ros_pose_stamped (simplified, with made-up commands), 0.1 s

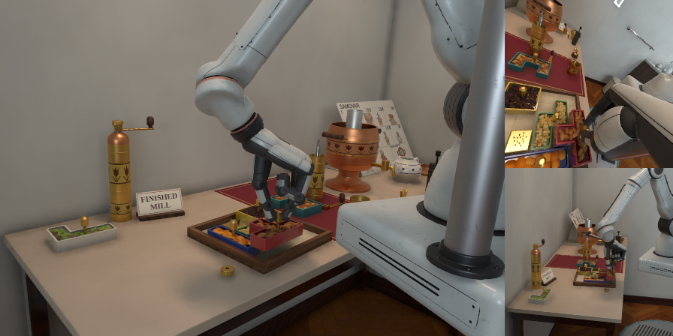R 331 220 102, 3 -2 -100, -13 -99 2, 1, tips 22 50 176, 23 81 178, 10 64 89, -15 61 80, -30 57 75. Camera -393 597 407, 89 -38 -25, -38 -92 4
pose: {position: {x: 0.3313, y: 0.2203, z: 0.1022}, orientation: {x: 0.998, y: -0.063, z: 0.016, w: 0.010}}
gripper: {position: 0.0013}
thumb: {thumb_x: 0.0216, thumb_y: 0.0501, thumb_z: 0.1764}
index: {index_x: 0.0226, index_y: 0.0811, index_z: 0.1784}
middle: {middle_x: 0.0095, middle_y: 0.0642, middle_z: 0.0891}
ring: {ring_x: -0.0146, ring_y: 0.0607, ring_z: 0.0800}
little: {little_x: -0.0301, little_y: 0.0569, little_z: 0.0746}

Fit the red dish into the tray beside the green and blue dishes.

pose: {position: {x: 0.3319, y: 0.2201, z: 0.0966}, orientation: {x: 0.998, y: -0.064, z: 0.016, w: 0.010}}
gripper: {position: 0.0000}
thumb: {thumb_x: 0.0236, thumb_y: 0.0696, thumb_z: 0.1697}
index: {index_x: 0.0257, index_y: 0.0627, index_z: 0.1715}
middle: {middle_x: 0.0094, middle_y: 0.0635, middle_z: 0.0893}
ring: {ring_x: -0.0142, ring_y: 0.0605, ring_z: 0.0798}
little: {little_x: -0.0288, little_y: 0.0567, little_z: 0.0751}
